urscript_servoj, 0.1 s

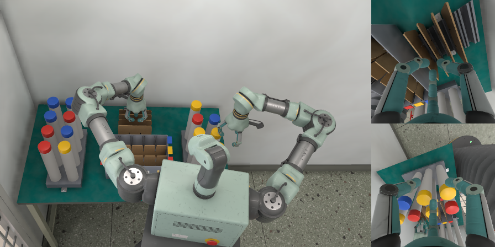R joints 100 34 -86 120 -116 115 87, 403 -120 1080, 0 0 -100, -79 61 0, 58, tips 0 -37 147, 32 18 147, -32 19 147. L joints 94 43 -115 84 -108 80 28, 550 306 899, 0 0 -100, 98 19 0, 19, tips 0 18 146, 15 -8 146, -14 -9 147. Torso joints 411. Base. Camera -455 117 2264, 60 -3 -80, 11 -99 12
servoj([1.7507, 0.5919, -1.5063, 2.1029, -2.0256, 2.0080, 1.5162]) # right
rq_move(151) # right
set_thumb([0.000, -0.037, 0.147]) # right
set_index([0.032, 0.018, 0.147]) # right
set_middle([-0.032, 0.019, 0.147]) # right
servoj([1.6328, 0.7504, -2.0069, 1.4685, -1.8831, 1.3993, 0.4815]) # left
rq_move(221) # left
set_thumb([0.000, 0.018, 0.146]) # left
set_index([0.015, -0.008, 0.146]) # left
set_middle([-0.014, -0.009, 0.147]) # left
set_torso([0.411])
set_base([0.000, 0.000, 0.0000])

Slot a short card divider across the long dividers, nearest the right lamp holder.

servoj([1.7508, 0.5925, -1.5054, 2.1044, -2.0252, 2.0082, 1.5170]) # right
set_index([0.032, 0.019, 0.147]) # right
set_middle([-0.031, 0.019, 0.147]) # right
servoj([1.5866, 0.6275, -1.9869, 1.1231, -1.7893, 1.4320, 0.2366]) # left
rq_move(222) # left
set_index([0.014, -0.009, 0.146]) # left
set_middle([-0.015, -0.009, 0.147]) # left
set_base([0.000, 0.000, 0.0002])
